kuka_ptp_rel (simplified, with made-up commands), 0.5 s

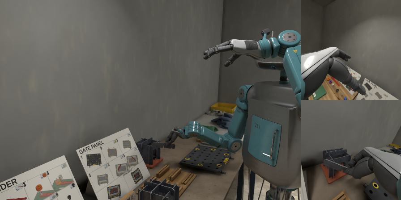R joints 8 13 -5 116 -43 -96 100, 445 -418 166, 51 -27 -81, -17 -96 21, 0, tips 15 40 124, 22 51 125, 5 53 125. L joints 93 42 -28 121 60 -91 96, 459 149 671, 47 -73 -49, -88 -36 -30, 96, tips 15 12 123, 21 -106 124, 4 -106 125. Torso joints 381. Camera 915 992 686, -25 -95 -17, -97 25 1

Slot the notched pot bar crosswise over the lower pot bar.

R: PTP_REL {A1 19.38, A2 -1.46, A3 7.66, A4 -17.91, A5 -1.60, A6 -9.96, A7 -0.01}
R: GRIP(0.4)
L: PTP_REL {A1 0.13, A2 -0.08, A3 -0.04, A4 -0.08, A5 0.00, A6 -0.06, A7 0.00}
